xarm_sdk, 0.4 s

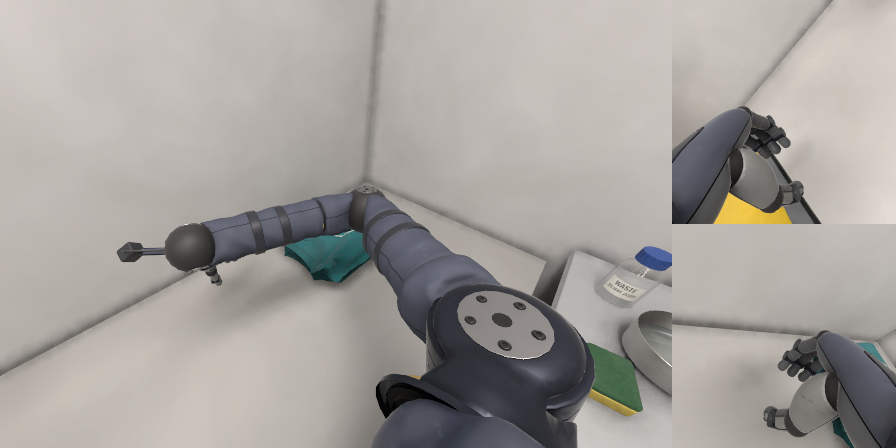R 570 -172 964, 15 2 -99, 77 -62 10, 46, tips 15 16 125, 21 77 125, 4 78 125, -13 78 122, -28 80 110. L 378 371 983, 0 0 -100, -94 35 0, 43, tips 15 -18 124, 21 -75 125, 4 -76 125, -12 -76 122, -28 -78 110. Base. Head -48 38. Camera 108 -64 1403, 53 -59 -62, -74 -67 0
right.set_servo_cartesian([570.5, -172.4, 963.7, 174.0, -5.9, 51.8])
right.set_gripper_position(410)
right.move_thumb(14.7, 16.3, 124.6)
right.move_index(21.0, 77.3, 125.3)
right.move_middle(4.0, 77.8, 125.3)
right.move_ring(-12.8, 78.1, 121.7)
right.move_little(-27.8, 80.2, 109.5)
left.set_servo_cartesian([377.9, 370.9, 983.0, 179.9, 0.1, -110.6])
left.set_gripper_position(378)
left.move_thumb(14.6, -17.8, 124.3)
left.move_index(20.9, -75.4, 125.0)
left.move_middle(3.8, -75.7, 125.1)
left.move_ring(-12.3, -76.2, 121.8)
left.move_little(-27.7, -77.9, 109.6)
base.move(0.0, 0.0, 0.0)
head.move(-48.1, 38.0)

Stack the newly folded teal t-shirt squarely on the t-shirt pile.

right.set_servo_cartesian([566.1, -204.8, 970.3, 174.2, -5.4, 48.4])
right.move_thumb(14.9, 16.8, 124.5)
right.move_index(20.9, 77.1, 125.3)
right.move_ring(-12.8, 77.6, 121.8)
right.move_little(-27.8, 80.3, 109.5)
left.set_servo_cartesian([378.0, 370.9, 982.9, 179.9, 0.1, -110.6])
left.move_thumb(14.7, -17.6, 124.3)
left.move_index(20.8, -75.5, 125.0)
left.move_middle(3.8, -75.4, 125.1)
left.move_ring(-12.3, -75.8, 121.8)
left.move_little(-27.7, -78.0, 109.6)
base.move(0.3, 0.0, 0.0)
